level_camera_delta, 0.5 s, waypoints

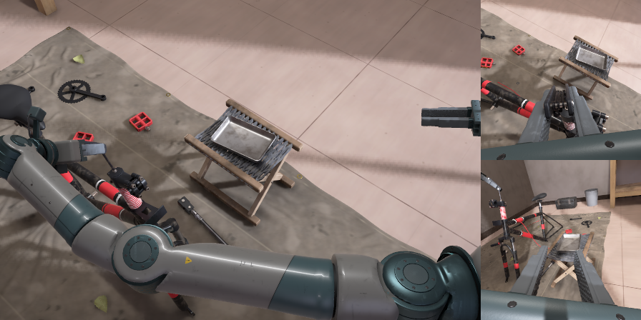R 534 1010 877, -94 26 23, 31 33 89, 45. L -350 913 684, 29 73 62, 95 -30 -10, 28. Camera 1596, 1 81 58, 100 -1 0

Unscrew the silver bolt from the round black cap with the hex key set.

R500500500 L501504499500500500472
